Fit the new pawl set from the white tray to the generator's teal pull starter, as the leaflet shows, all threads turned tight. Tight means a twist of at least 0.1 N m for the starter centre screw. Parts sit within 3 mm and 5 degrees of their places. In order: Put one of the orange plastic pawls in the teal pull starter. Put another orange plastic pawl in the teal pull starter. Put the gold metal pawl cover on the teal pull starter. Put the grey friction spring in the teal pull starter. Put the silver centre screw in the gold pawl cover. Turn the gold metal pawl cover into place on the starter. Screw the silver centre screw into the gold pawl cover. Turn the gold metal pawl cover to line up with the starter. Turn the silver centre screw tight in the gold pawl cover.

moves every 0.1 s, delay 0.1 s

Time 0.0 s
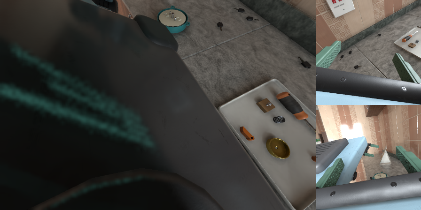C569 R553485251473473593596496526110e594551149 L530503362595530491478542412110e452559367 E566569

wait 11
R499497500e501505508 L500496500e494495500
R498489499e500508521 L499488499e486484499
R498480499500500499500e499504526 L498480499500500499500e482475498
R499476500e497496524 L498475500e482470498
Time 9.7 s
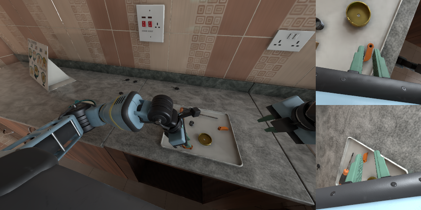C543 R596575306517585549537540417025e635561229 L535603301553585495491500400019e431576313 E517543

L501510499
L500507500
L500504500
L500502500500500500481
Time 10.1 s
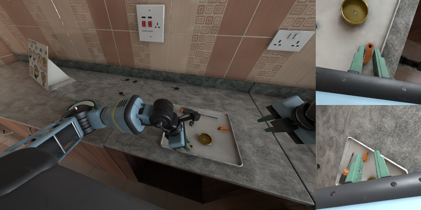C543 R596575306517585549537540417025e635561229 L535607301553585493488500401019e431577312 E517543

hold
hold
hold
R499501501 L500499500e500496502
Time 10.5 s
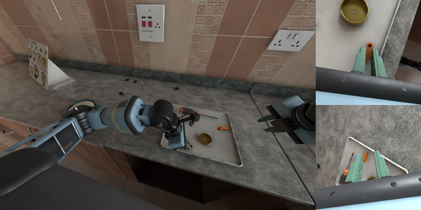C543 R596575306517585549537541417025e635561229 L535607301553585493488500401012e431577312 E517543

R496505506497502502500 L500493500
R492510512494504505500 L500484500500499500500
R487515519491506507500e488497526 L500474501499495502500
R485518523489508508500e485494531 L499469502499490504500
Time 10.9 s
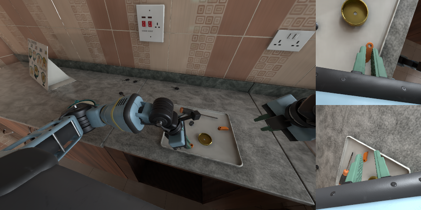C543 R593578310514589543532537413025e632561236 L535602301553585494490499401012e432573314 E517543

R484518524488509508500e483491532 L495467505499485504500
R484519524488509507500e482493531 L490471508499482505500
R485519522488509507500e482491528 L482477515499480504500
R486523518487509507500e482496524 L474486521499480504500
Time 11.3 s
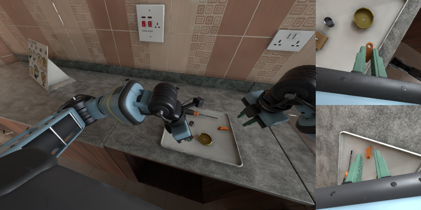C543 R587586320509597525516523404025e624558249 L532589303547588504513498401012e433565317 E517543

R490525513488509506500e482502520 L470489525500480503500
R492528507488509505500 L469491526500480503500
R496526503490507504500 L469490526501479502500
R498521500492505503500 L468490525501479502500
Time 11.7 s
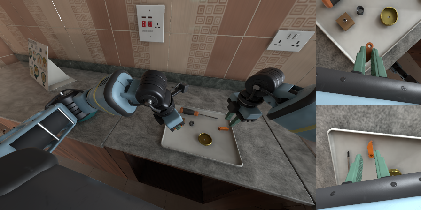C543 R583597325502600505502505400025e617561257 L519585314540590517542499409012e424561316 E517543

R499512499496503502500 L468490525501480501500
L468490526502480500500
L469490526503479499500
L469490525503480499500
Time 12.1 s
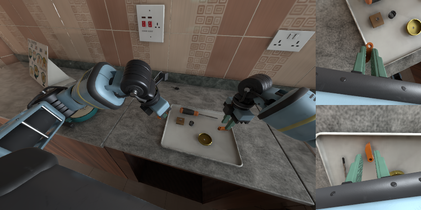C543 R582601325500600500498500400025e616562257 L505580326532590531568501426012e414558315 E517543

L469490525503480498500
L469490525503480497500
L473492521503483497500
L479494516503487498500
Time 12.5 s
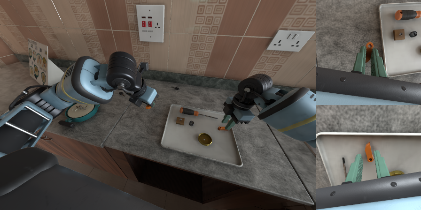C543 R582601325500600500498500400025e616562257 L492576336525587543586500450012e406557312 E517543

L489497509502493499500
hold
hold
L500500500
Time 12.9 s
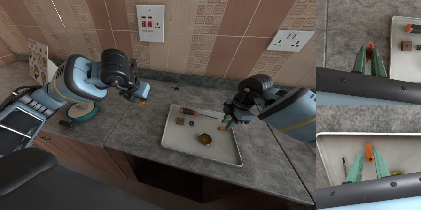C543 R582601325500600500498500400025e616562257 L488575340522586547590500457012e404556311 E517543

hold
R500504500
R501508500
R501511500
R501511500
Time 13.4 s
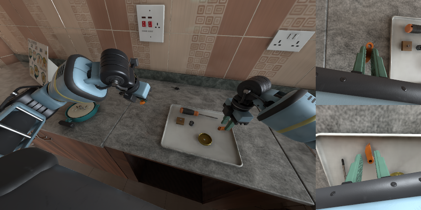C543 R583604325500600500498500400025e616563257 L488575340522586547590500457012e404556311 E517543

R500509500
R500507500
hold
R500501499499500500475
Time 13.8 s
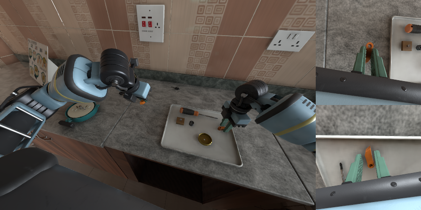C543 R583607325500600500498500400025e616565256 L488575340522586547590500457012e404556311 E517543

hold
R500500500
hold
R500499500
R500493500
